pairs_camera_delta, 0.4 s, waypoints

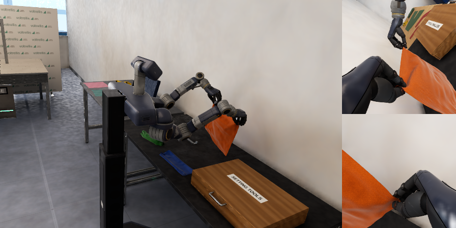R 431 55 1766, 19 75 63, 80 -49 34, 0, tips 15 39 124, 22 51 126, 5 48 125, -13 47 122, -27 49 109. L 321 -66 1955, 35 91 21, -44 -4 90, 0, tips 13 -40 125, 21 -48 125, 3 -49 126, -13 -47 122, -28 -49 110. Base. Camera 1799, 8 -93 -35

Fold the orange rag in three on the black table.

R: position x=+14 y=-6 z=-5 rotation rx=-7.2 ry=+2.1 rz=-5.9 grip=+1 thumb thumb_x=+3 thumb_y=+22 thumb_z=-9 index index_x=-2 index_y=-14 index_z=-6 middle middle_x=+0 middle_y=-5 middle_z=-3 ring ring_x=+0 ring_y=+0 ring_z=+0 little little_x=+0 little_y=+1 little_z=+0 | L: position x=+17 y=+21 z=+13 rotation rx=+0.9 ry=-3.8 rz=-0.5 thumb thumb_x=+5 thumb_y=-22 thumb_z=-9 index index_x=-1 index_y=+10 index_z=-4 middle middle_x=+2 middle_y=+7 middle_z=-4 ring ring_x=+0 ring_y=+0 ring_z=+0 little little_x=+0 little_y=+0 little_z=+0 | base forward=+0 left=+0 turn_left=+0.0
